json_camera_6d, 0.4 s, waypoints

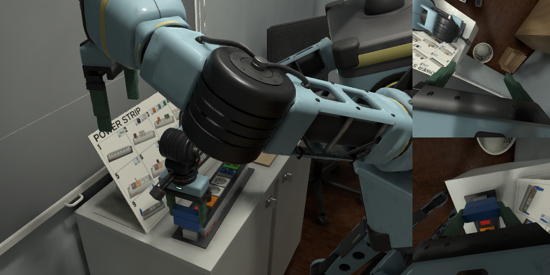R -46 190 978, 5 83 56, -90 -20 38, 71. L -147 -52 672, 2 86 51, -21 50 -84, 110. Base. Camera 753, -2 -86 -51
{"right": {"position": [-0.046, 0.190, 0.978], "rotation": [-0.427, 0.528, -0.734, -0.903, -0.201, 0.380], "gripper": 0.071}, "left": {"position": [-0.147, -0.052, 0.672], "rotation": [0.977, 0.089, -0.194, -0.212, 0.504, -0.837], "gripper": 0.110}, "base": [0.000, 0.000, 0.000]}

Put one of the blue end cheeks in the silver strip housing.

{"right": {"position": [-0.044, 0.201, 0.983], "rotation": [-0.424, 0.530, -0.734, -0.904, -0.198, 0.379], "gripper": 0.062}, "left": {"position": [-0.147, -0.052, 0.672], "rotation": [0.977, 0.089, -0.194, -0.212, 0.504, -0.837], "gripper": 0.110}, "base": [0.000, 0.000, 0.000]}
